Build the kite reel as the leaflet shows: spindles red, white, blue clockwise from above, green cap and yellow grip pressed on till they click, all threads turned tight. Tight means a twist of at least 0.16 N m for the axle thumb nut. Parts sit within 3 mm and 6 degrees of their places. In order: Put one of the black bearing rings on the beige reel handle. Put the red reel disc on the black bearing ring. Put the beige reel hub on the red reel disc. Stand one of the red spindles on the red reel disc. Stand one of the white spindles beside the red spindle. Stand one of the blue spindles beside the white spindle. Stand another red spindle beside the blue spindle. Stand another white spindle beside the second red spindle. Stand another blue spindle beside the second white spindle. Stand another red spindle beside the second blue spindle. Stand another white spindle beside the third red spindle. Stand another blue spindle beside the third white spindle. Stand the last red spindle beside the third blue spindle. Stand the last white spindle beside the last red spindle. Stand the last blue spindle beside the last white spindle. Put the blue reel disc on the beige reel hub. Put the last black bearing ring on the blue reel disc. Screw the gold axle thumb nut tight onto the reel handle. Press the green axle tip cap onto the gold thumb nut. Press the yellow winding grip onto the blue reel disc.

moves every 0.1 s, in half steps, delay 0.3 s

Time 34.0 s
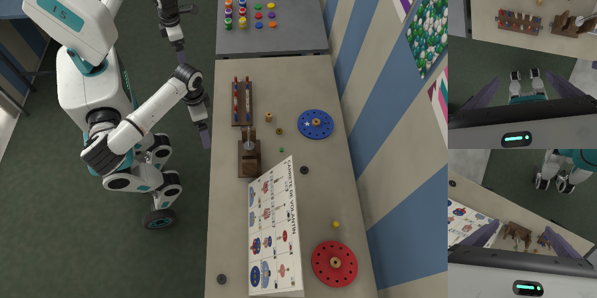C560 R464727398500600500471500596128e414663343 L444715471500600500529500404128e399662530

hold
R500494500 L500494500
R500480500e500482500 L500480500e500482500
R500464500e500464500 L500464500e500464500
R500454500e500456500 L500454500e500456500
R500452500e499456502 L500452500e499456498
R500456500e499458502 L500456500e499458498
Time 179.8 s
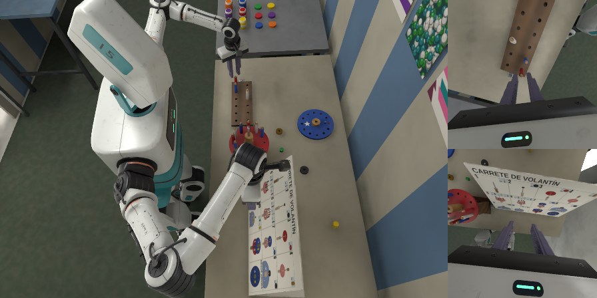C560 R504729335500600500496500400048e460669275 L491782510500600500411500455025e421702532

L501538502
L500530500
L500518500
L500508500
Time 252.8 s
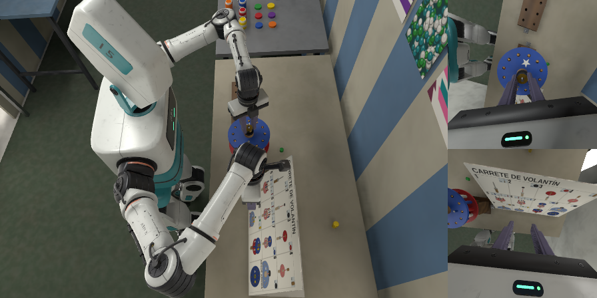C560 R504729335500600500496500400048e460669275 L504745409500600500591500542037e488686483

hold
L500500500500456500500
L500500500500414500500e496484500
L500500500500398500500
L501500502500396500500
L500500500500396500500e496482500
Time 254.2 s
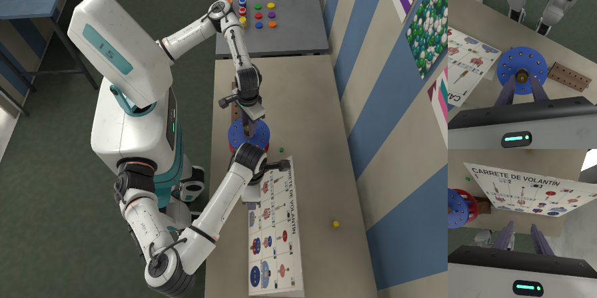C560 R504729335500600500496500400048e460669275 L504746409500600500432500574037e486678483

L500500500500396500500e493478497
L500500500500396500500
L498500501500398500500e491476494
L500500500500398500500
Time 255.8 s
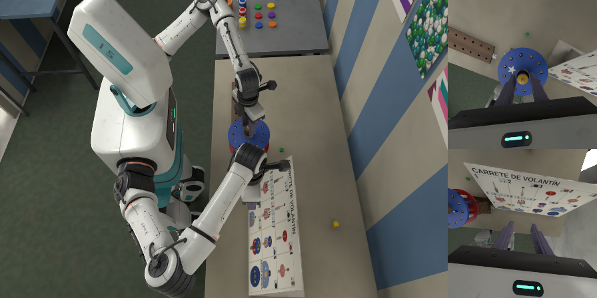C560 R504729335500600500496500400048e460669275 L504746410500600500565501424037e477657476

L500502500497500499480
hold
hold
hold
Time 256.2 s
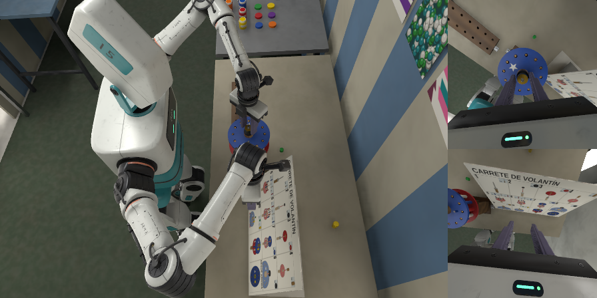C560 R504729335500600500496500400048e460669275 L504746409500600500572500430037e477657476

hold
hold
hold
hold
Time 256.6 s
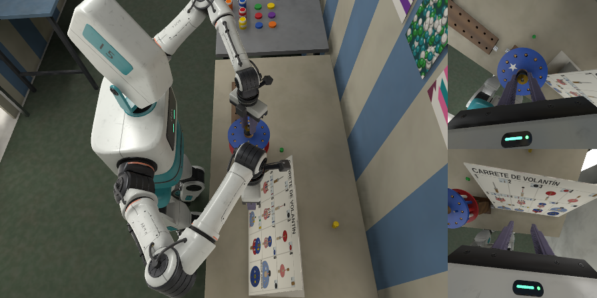C560 R504729335500600500496500400048e460669275 L504746409500600499572500430029e477657477

L500500500502516499500
L500502500500536500500
L500502500501566502500
L500502500500590500500e512522509
L498502501500602500500
L498502501500604500500
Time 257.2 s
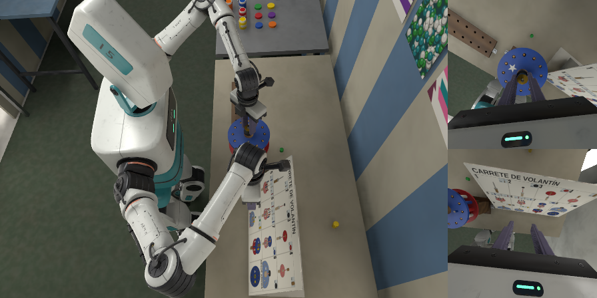C560 R504729335500600500496500400048e460669275 L504746409500600500557500418029e478659478

L500502500500604500500e511526507
L500502500501604502500
L500502500502604499500
L499502503500604500500e509522506
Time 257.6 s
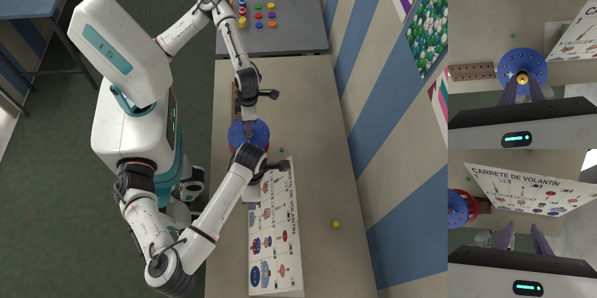C560 R504729335500600500496500400048e460669275 L504746409500600499484499401029e481665480

L499500503500604500500
L501500502502604499500
L501500502502604499500e508520502
L501500502500604500500
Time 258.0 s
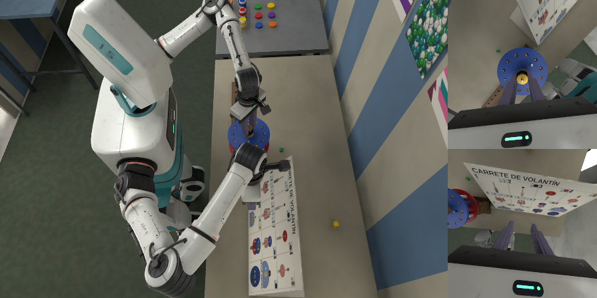C560 R504729335500600500496500400048e460669275 L504746409500600499419499441029e483670482

L501500502500604500500e507518503
L500500500500604500500
L500500500502604499500
L500500500500604500500e506516499
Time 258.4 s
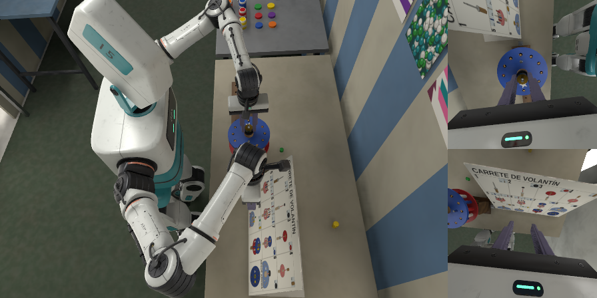C560 R504729335500600500496500400048e460669275 L504746409500600499401500516029e485675482

L500500500500604500500
L500500500500604500500
L500500500500604500500e504516502
L500500500500604500500
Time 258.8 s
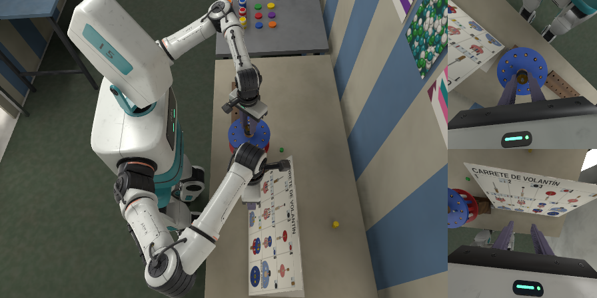C560 R504729335500600500496500400048e460669275 L504746409500600500442500581029e486679482

L500500500500604500500e503512501
L500500500500604500500
L500500500500604500500
L500500500500600500500e503510498
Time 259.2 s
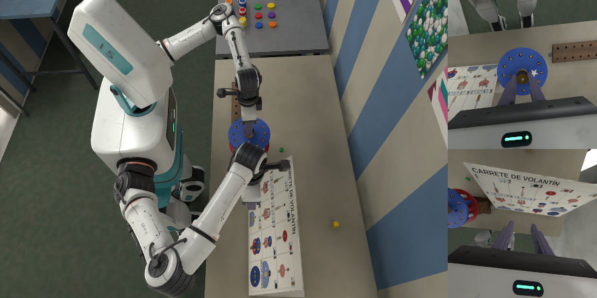C560 R504729335500600500496500400048e460669275 L504746409500600500517500599029e487683483

L500500500500584500500
L500500500500562500500
L500500500500534500500
L500500500500510500510
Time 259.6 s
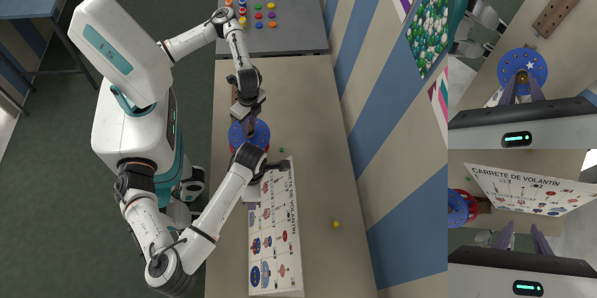C560 R504729335500600500496500400048e460669275 L504746409500600500580500560029e488686483

L500500500500500500508
hold
hold
hold
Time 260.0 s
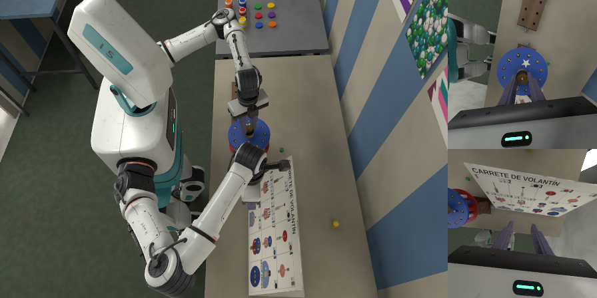C560 R504729335500600500496500400048e460669275 L504746409500600499591500542029e488686483

hold
hold
hold
L500500500500458500500
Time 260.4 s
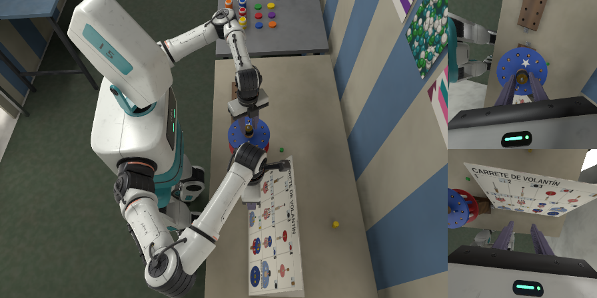C560 R504729335500600500496500400048e460669275 L504746409500600499591500542037e488686483

L500500500501414502500e497486499
L500500500501398502500
L500500500502398499500
L500500500502398499500e496482500
L500500500500396500500
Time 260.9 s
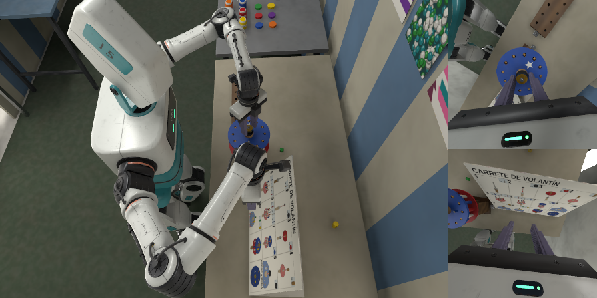C560 R504729335500600500496500400048e460669275 L504746409499600500558501581037e488684483

L500498500500396500500
L500500500500396500500e494482501
L500500500500398500500
L500500500500398500500
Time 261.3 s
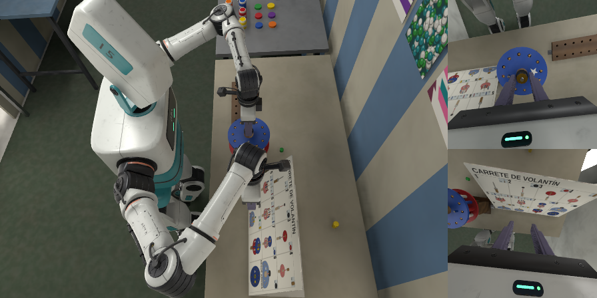C560 R504729335500600500496500400048e460669275 L504746409500600500484500599037e487681482

L500500500500396500500e494480499
L500500500500396500500
L500500500500398500500
L498500501500398500500e492478495
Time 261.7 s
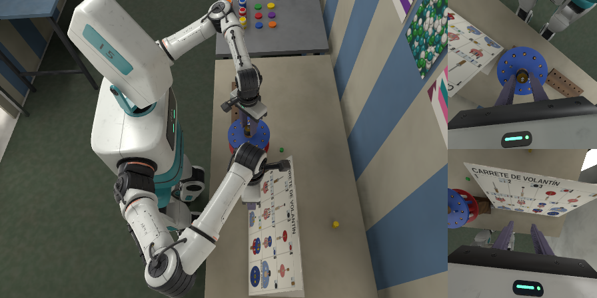C560 R504729335500600500496500400048e460669275 L504746410500600500419500559037e486677482

L500500500500398500500
L500498500500398500500
L500500500500396500500e491476494
L500500500501396502500
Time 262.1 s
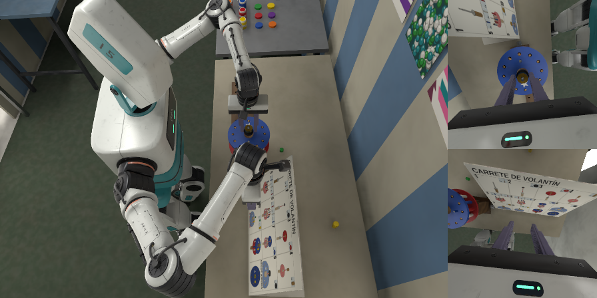C560 R504729335500600500496500400048e460669275 L504746410500600500401500485037e484673482

L500500500500398500500e491476494
L500500500500398500500
L500500500500398500500e489474493
L500500500500396500500
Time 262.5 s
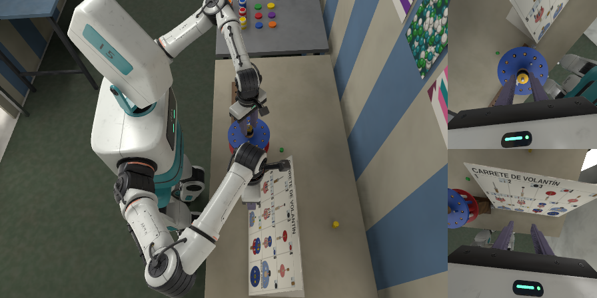C560 R504729335500600500496500400048e460669275 L504746410500600500440500420037e482668481

L500498500500396500500
L500500500498398501500e488472491
L500500500500398500500
L500500500500404500500
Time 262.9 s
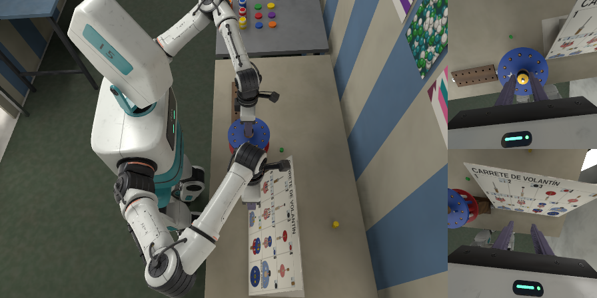C560 R504729335500600500496500400048e460669275 L504746409500600500514500401037e480663479

L500500500500440500500
hold
hold
L499500498500500500480
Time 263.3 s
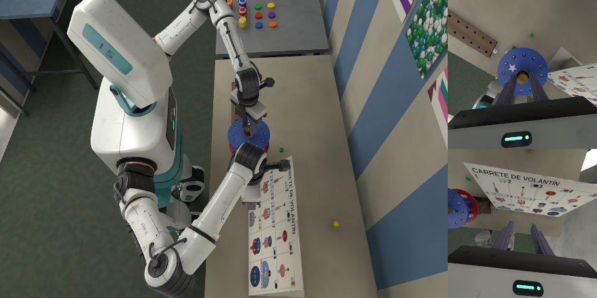C560 R504729335500600500496500400048e460669275 L504746410500600500571500429037e478658477

hold
L500500500
hold
hold
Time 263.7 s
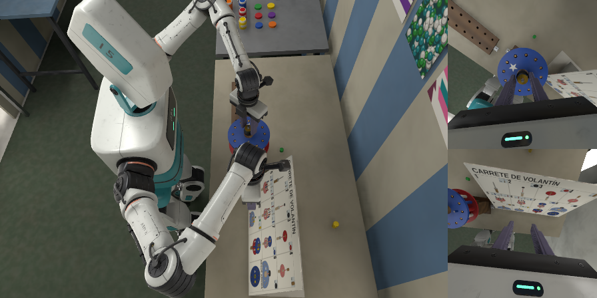C560 R504729335500600500496500400048e460669275 L504746409500600500572500430031e478658476

hold
L500500500500516500500
L500502500500536500500e502506503
L500502500500566500500
L500502500500590500500
